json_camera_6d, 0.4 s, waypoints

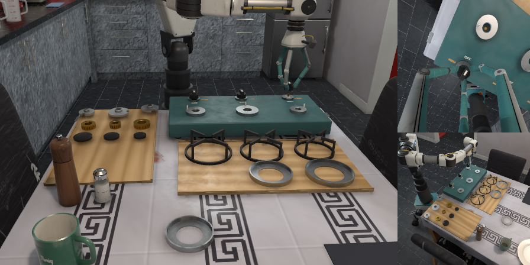R 330 -170 1361, -1 90 44, -100 1 -5, 25, tips 0 -19 198, 16 10 199, -16 10 199. Base. Camera 549, 1 -90 -44
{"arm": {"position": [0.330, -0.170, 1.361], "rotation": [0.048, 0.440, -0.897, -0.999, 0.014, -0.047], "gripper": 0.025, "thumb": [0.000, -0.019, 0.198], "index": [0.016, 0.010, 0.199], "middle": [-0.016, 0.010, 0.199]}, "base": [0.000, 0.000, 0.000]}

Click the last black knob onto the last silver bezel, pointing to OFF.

{"arm": {"position": [0.333, -0.169, 1.365], "rotation": [0.050, 0.438, -0.897, -0.999, 0.023, -0.044], "gripper": 0.011, "thumb": [0.000, 0.006, 0.188], "index": [-0.017, -0.013, 0.182], "middle": [0.017, -0.012, 0.182]}, "base": [0.000, 0.000, 0.000]}
